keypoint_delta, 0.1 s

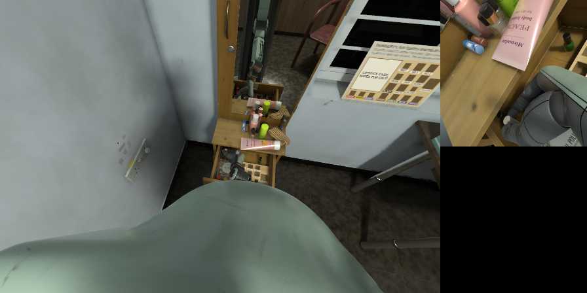R 38 903 505, -63 39 67, 75 54 39, 3, tips 19 41 149, 21 71 150, 8 54 76, -14 52 67. Base. Camera 1005, 0 86 51, 100 0 0

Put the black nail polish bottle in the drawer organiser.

R492482491515514506509510499t501513496i502488496m500499500r500500500 B500500500
